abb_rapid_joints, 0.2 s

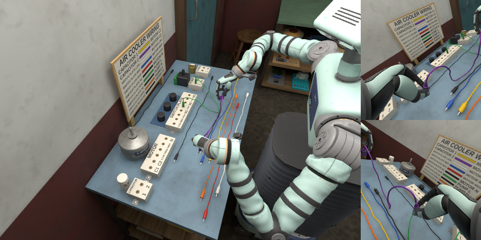R joints 67 60 -53 133 68 -79 101, 462 -64 916, 1 34 -94, 96 27 11, 0, tips 12 32 105, 14 51 106, 6 38 53. L joints 24 39 12 130 93 -108 58, 465 239 916, 5 -35 -94, -96 24 -14, 1, tips 13 -30 104, 14 -49 105, 6 -38 52. Torso joints 179. Base. Camera 362 707 1581, 25 -63 -74, -94 -35 -2
T_ROB_R: MoveAbsJ [66.8,60.4,-52.9,133.2,67.6,-78.6,100.5], vmax, fine, tool0;
T_ROB_R: g_MoveTo 0.0;
T_ROB_R: Set_thumb [12.5,31.9,105.1];
T_ROB_R: Set_index [13.8,50.7,106.2];
T_ROB_R: Set_middle [5.5,37.7,52.5];
T_ROB_L: MoveAbsJ [24.2,39.2,11.7,130.2,92.5,-107.7,58.3], vmax, fine, tool0;
T_ROB_L: g_MoveTo 0.7;
T_ROB_L: Set_thumb [13.0,-30.2,103.9];
T_ROB_L: Set_index [13.8,-49.3,104.6];
T_ROB_L: Set_middle [5.6,-37.8,52.4];
Set_torso [179.5];
Set_base [0.0,0.0,0.0];

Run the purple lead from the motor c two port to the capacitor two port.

T_ROB_R: MoveAbsJ [65.5,53.4,-51.5,130.2,58.3,-74.5,101.1], vmax, fine, tool0;
T_ROB_R: Set_thumb [14.2,46.6,99.8];
T_ROB_R: Set_index [15.9,35.2,100.7];
T_ROB_R: Set_middle [5.5,37.7,52.4];
T_ROB_L: MoveAbsJ [25.5,35.7,14.2,127.1,94.1,-103.0,52.9], vmax, fine, tool0;
T_ROB_L: g_MoveTo 0.5;
T_ROB_L: Set_thumb [13.9,-40.4,100.2];
T_ROB_L: Set_index [15.4,-39.4,101.5];
T_ROB_L: Set_middle [5.6,-37.8,52.3];
Set_base [0.0,0.1,0.0];
